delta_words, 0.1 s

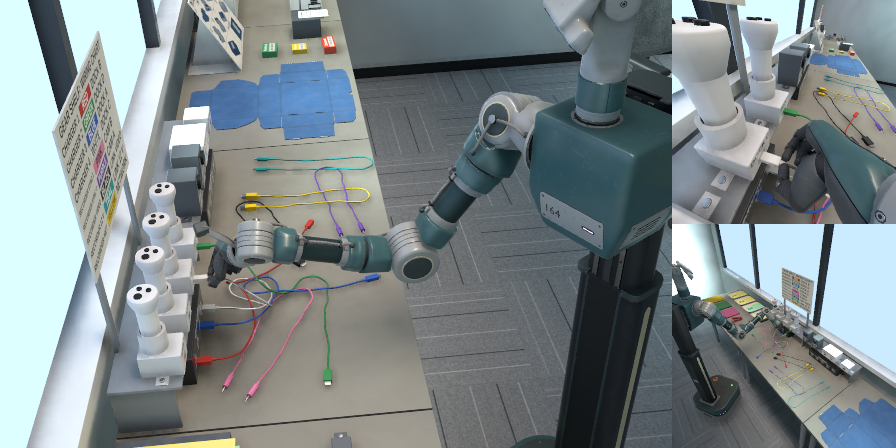R -318 1044 1322, -51 86 -5, -8 1 100, 0, tips 17 36 105, 19 54 106, 7 44 66, -10 42 58, -22 41 53. Base. Camera 1168, -3 57 82, 100 5 0

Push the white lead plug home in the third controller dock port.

R right 2 up 1 away 1 tipright 1 open 14t501489502i498515502m499499508r500499505l501498506 B500500501
